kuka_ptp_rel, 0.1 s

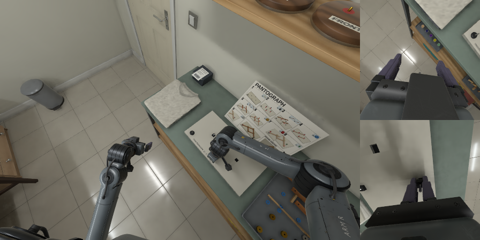R joints 62 26 -100 87 -72 -28 99, 411 -155 44, 1 -12 -99, -78 62 -9, 17. L joints -27 -1 3 133 -3 -78 0, 368 261 163, 47 2 -88, 1 -100 -2, 94. Torso joints 573. Base. Camera 220 14 865, 42 10 -90, 23 -97 0

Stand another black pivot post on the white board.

R: PTP_REL {A1 -0.18, A2 -0.21, A3 -0.04, A4 -0.31, A5 0.16, A6 -0.07, A7 -0.11}
R: GRIP(9.6)
L: PTP_REL {A1 -0.08, A2 0.03, A3 -0.04, A4 0.03, A5 0.02, A6 0.03, A7 0.03}
